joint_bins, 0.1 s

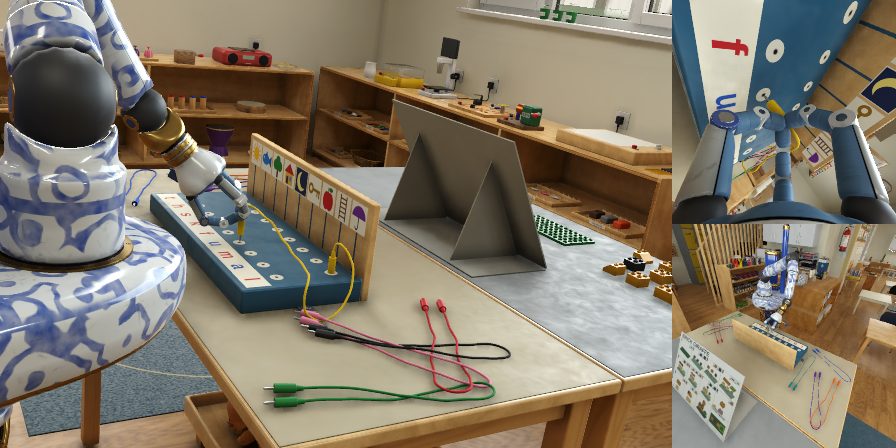R joints -72 53 -34 111 132 -23 -51, 512 198 826, 58 -39 -72, 60 -39 70, 1, tips 0 -7 131, 8 4 134, -10 4 133. Torso joints 527. Base. Camera -364 -764 1244, 73 62 -30, 67 -73 12

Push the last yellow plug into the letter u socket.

128 129 128 128 128 129 129 0 128 128 128 128 128 128 128 128 128 128 128 128 128
